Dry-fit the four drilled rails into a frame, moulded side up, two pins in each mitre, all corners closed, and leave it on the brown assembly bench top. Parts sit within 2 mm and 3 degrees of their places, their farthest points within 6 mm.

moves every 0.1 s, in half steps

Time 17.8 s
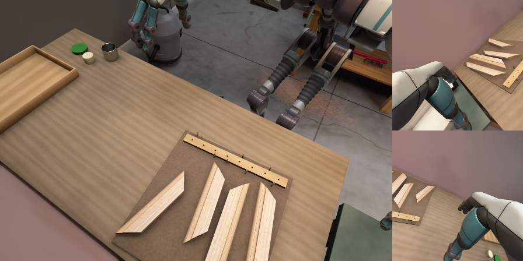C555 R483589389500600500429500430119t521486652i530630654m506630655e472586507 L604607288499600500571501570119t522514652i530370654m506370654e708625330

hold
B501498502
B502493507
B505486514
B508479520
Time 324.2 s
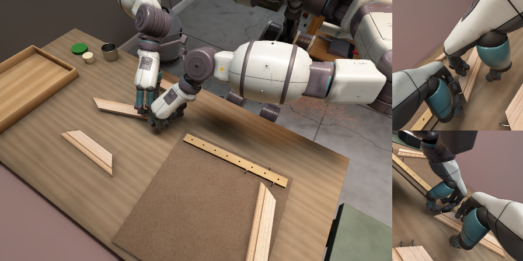C555 R467651382497599488478488403052t521522653i530595655m505594654e433591522 L481658369502599510582492557005t525460633i527424635m508445593e611586343

L494510497
Ri501496500
hold
Rm500502503
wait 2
Rm500503503 Lt499497500i500503500
Ri500496501 Lt499495500i500505500
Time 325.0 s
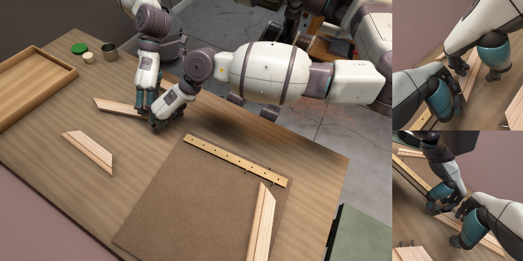C555 R467651382497599488477488403052t521522653i531595654m505593654e433591522 L481658369502599511582492557004t524459633i527425635m508445593e611586343

Lt500495500
Lt500496500i500505500
Rm501503503 Lt500497500i500505500
Ri500495500 Lt500497500i501505500
Lt500497500i500504500
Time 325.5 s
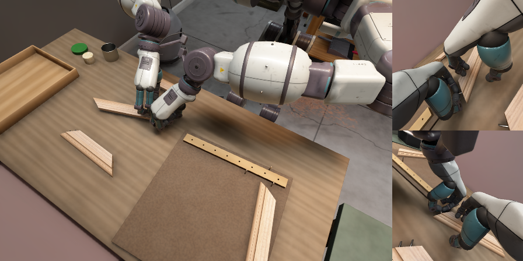C555 R467651382497599488477488403052t521522653i531595655m505594655e433591522 L481658369502599511582492557000t524453633i527432636m508445593e611586343

Ri499495500 Lt500496500i500501499
Lt500501500i500501499
Rm501504503 Lt501499499i501503498m500500499
Lt501499498i501505498m500501496
Ri499495499
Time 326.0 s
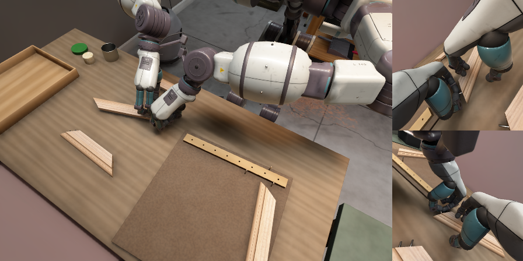C555 R467651382497599488477488403052t521522653i531595655m505594654e433591522 L481658369502599511582492557000t524451633i528433636m508446590e611586343

Lt500498499m500500496
Ri498495499 Lm501500496
Ri498494500m501505503
L498508496m500500499
Rm502505503 Lm500500501
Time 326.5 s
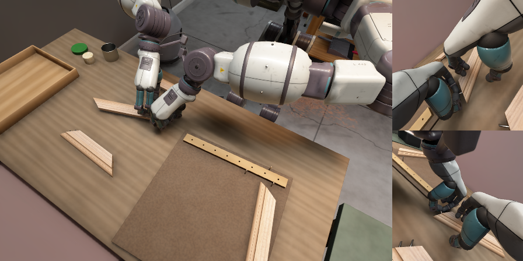C555 R467651382497599489478488403052t521522653i530595654m505594654e433591521 L481658369502599511582492557000t524451633i528434636m509446586e611586343

Rm502505503 Lm500500502
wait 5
Ri500493501
Rm500503504
hold
Rm499502503
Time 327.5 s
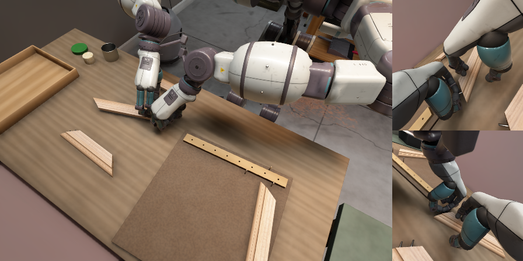C555 R467651382497599488478488403053t521522653i529594655m507595655e433591522 L481658369502599511582492557000t524451633i528434636m509446588e611586343

hold
hold
Ri501494499m499502502
hold
hold
hold
Rm498501503
hold
hold
Ri502494500
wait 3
Rm497501502 L494508494
Le496494502
Ri502494500
